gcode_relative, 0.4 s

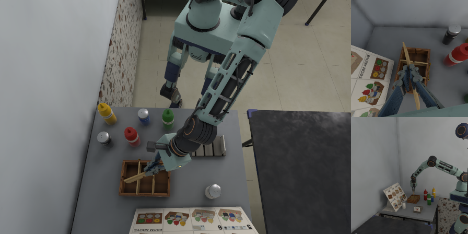R 681 80 170, 42 -37 -83, -68 -74 -1, 4. Base. Camera 759 194 872, -39 -16 -91, -43 90 3

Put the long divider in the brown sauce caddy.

G91 G1 X18.1 Y-12.0 Z-15.5 A0.2 B-0.1 C-15.8 S0.0
